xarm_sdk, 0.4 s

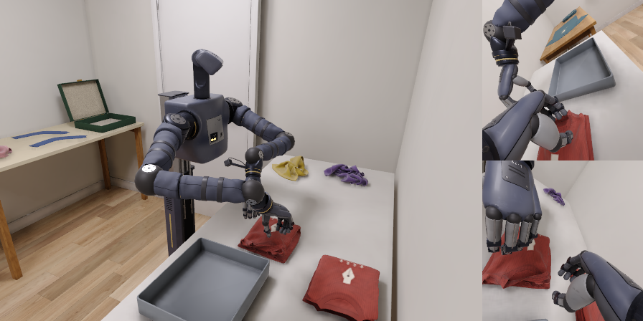R 542 -296 138, 2 6 -100, 42 91 7, 30, tips 15 24 124, 21 69 125, 4 69 125, -12 69 122, -27 72 109. L 401 -220 127, 2 -7 -100, -42 91 -7, 30, tips 15 -24 124, 21 -69 125, 4 -69 125, -13 -70 121, -27 -72 109. Base. Camera 858 -1148 742, -43 82 -36, 88 47 2
right.set_servo_cartesian([541.9, -296.1, 137.8, 176.2, -0.3, 155.3])
right.set_gripper_position(267)
right.move_thumb(15.1, 24.0, 124.4)
right.move_index(21.2, 69.2, 125.3)
right.move_middle(4.0, 69.2, 125.1)
right.move_ring(-12.1, 69.4, 121.5)
right.move_little(-27.4, 72.1, 108.8)
left.set_servo_cartesian([400.8, -219.6, 127.1, -176.0, -0.3, -155.4])
left.set_gripper_position(270)
left.move_thumb(14.9, -23.9, 124.4)
left.move_index(20.8, -69.5, 125.2)
left.move_middle(4.1, -69.3, 125.3)
left.move_ring(-12.5, -69.6, 121.4)
left.move_little(-27.4, -71.5, 108.9)
base.move(0.0, 0.0, 0.0)

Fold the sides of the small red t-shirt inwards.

right.set_servo_cartesian([511.0, -303.3, 154.7, 177.5, -0.4, 143.1])
right.set_gripper_position(268)
right.move_thumb(15.1, 24.1, 124.4)
right.move_index(21.2, 69.0, 125.3)
right.move_middle(4.0, 69.1, 125.1)
right.move_little(-27.3, 72.1, 108.8)
left.set_servo_cartesian([396.2, -156.9, 137.8, -177.8, -0.4, -144.5])
left.set_gripper_position(272)
left.move_thumb(14.9, -24.0, 124.4)
left.move_index(20.9, -69.4, 125.2)
left.move_middle(4.2, -69.1, 125.2)
left.move_ring(-12.5, -69.7, 121.4)
left.move_little(-27.3, -71.6, 108.9)
base.move(-0.1, 0.0, 0.0)
